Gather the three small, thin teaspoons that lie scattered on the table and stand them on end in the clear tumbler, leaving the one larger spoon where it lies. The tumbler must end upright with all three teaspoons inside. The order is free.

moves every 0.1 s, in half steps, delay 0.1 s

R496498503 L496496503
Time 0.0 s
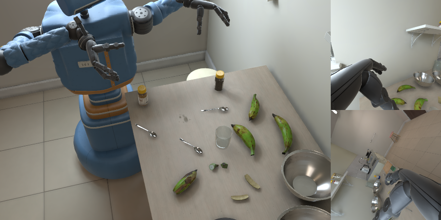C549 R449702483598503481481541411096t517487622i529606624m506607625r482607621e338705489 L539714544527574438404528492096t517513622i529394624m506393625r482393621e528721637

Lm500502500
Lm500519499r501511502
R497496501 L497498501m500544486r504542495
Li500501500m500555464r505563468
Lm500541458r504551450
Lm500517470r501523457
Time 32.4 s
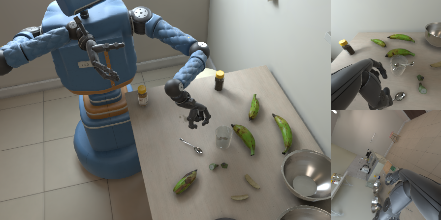C549 R449701483598503481481542411096t517487622i529606624m506607625r482607621e338704489 L521785469507589455432471433012t517473608i526433609m506456574r487460567e524746544

L463524503529480509500e455470446
L465524503529478509500e450470447
L466526502529478509500e443474447
L466528502529480509500e437480446
L468526503527482508500e434488451
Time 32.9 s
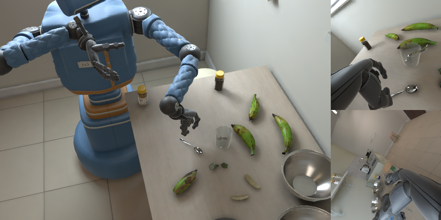C549 R449701483598503481481542411096t517487622i529606624m506607625r482607621e338704489 L513792470506598479448485416012t517473608i526433609m506456574r487460567e514739533

L471520504523484507500e434494458
L476516504517488506500e442500464
L483510503511492505500e455502474
L490506502505494503500e468504483
hold
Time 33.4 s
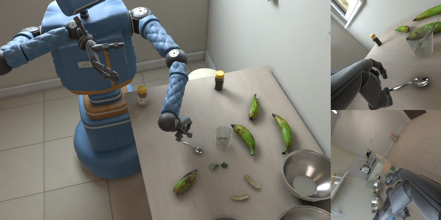C549 R449702483598503481481542411096t517487622i529606624m506607625r482607621e338704489 L506798471500600499460499408012t517473608i526434609m506456574r487460567e500737523

hold
hold
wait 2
L500498504
L501498507
hold
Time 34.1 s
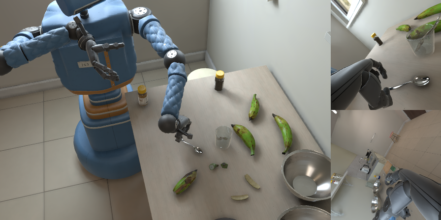C549 R449702483598503481481542411096t517487622i529606624m506607625r482607621e338704489 L506799471500600500461500408012t517473608i526434609m506456574r487460567e499737523

L498496504
hold
hold
L498506504
L499516502
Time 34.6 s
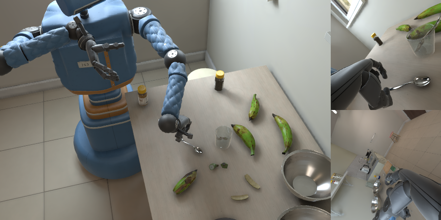C549 R449702483598503481481542411096t517487622i529606624m506607625r482607621e338704489 L506799471500600500461500408012t517473608i526434609m506456574r487460567e499737523

L501528503e481514489
L499536502e478518490
L498534504e483522490
L498530504
L498518504
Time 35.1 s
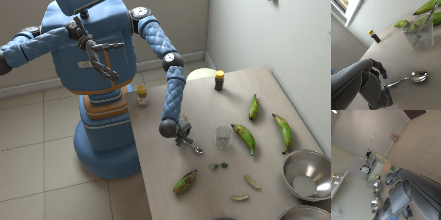C549 R449702483598503481481542411096t517487622i529606624m506607625r482607621e338704489 L506807470500600500461500408012t517473608i526434609m506456574r487460567e497740522

L498508504
hold
hold
Lt500497500i500502500
Lt500495500i499505500
hold
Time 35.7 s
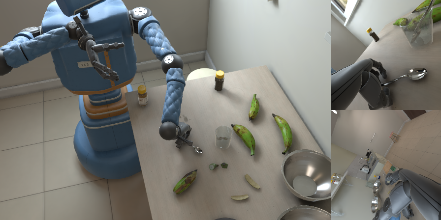C549 R449701483598503481481542411096t517487622i529606624m506607625r482607621e338704489 L506810470500600500461500408011t517473607i526434609m506456574r487460567e496742521

Li499504500
Li499504500
Li499504500
Lt500499500i499504500
Lt500497501i500504501
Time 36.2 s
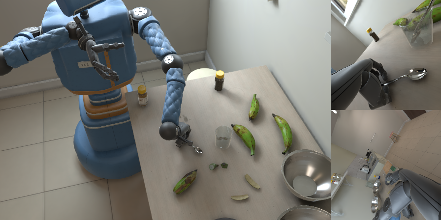C549 R449702483598503481481542411096t517487622i529606624m506607625r482607621e338704489 L506810470500600500461500408003t517468607i525441608m506456574r487460567e496742521

Lt500497501i500504501
Lt500496500i500504500
Lt500496500i500505500
Lt500496500
Lt500500499i500501499
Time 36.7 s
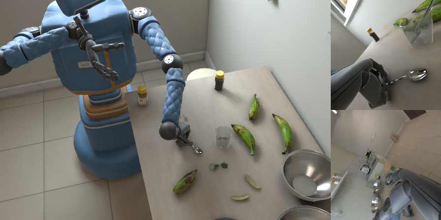C549 R449702483598503481481542411096t517487622i529606624m506607625r482607621e338704489 L506810470500600500461500408000t517465607i524447609m506456574r487460567e496742521

Lt501497498i500503497m500500498r500500497
Lm500500497
Lt501496499i500504498m500500497r500500497
Lm500500497r500500497
hold
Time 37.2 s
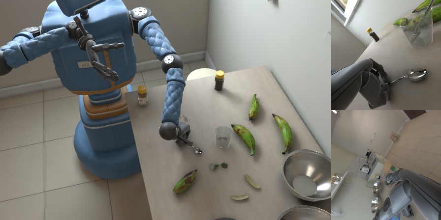C549 R449702483598503481481542411096t517487622i529606624m506607625r482607621e338704489 L506810470500600500461500408000t517465607i524447608m506456572r487460564e496742521

Lm500500497r500500497
hold
L498496504m500500497r500499498
L498492504
L498484504
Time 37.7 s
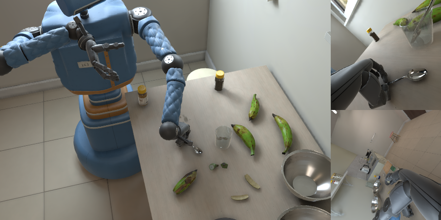C549 R449702483598503481481542411096t517487622i529606624m506607625r482607621e338704489 L506810470500600500461500408000t517465607i524447609m506456568r487460560e496742521

L498476504i500503499m500499498r500499498
L498464504
L498452504
L498444504e495466496
L498442504e494464495
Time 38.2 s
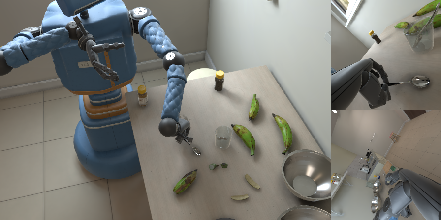C549 R449701483598503481481542411096t517487622i529606624m506607625r482607621e338704489 L506801470500600500461500408000t517464608i524448608m506455565r487458558e498735522

L498452504e493474497
L500468504e493484497
L498482504
hold
L498496504
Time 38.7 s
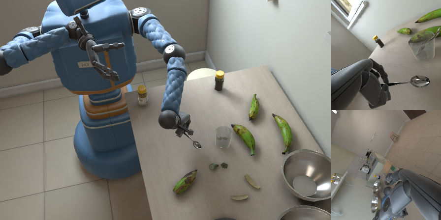C549 R449702483598503481481542411096t517487622i529606624m506607625r482607621e338704489 L506793470500600500461500408000t517464608i524448608m506455565r487458558e499730522

hold
hold
L503494504503504499500
L505488503505508498500
L511482501508514497500
L518476500512520497500t501495498i500503499
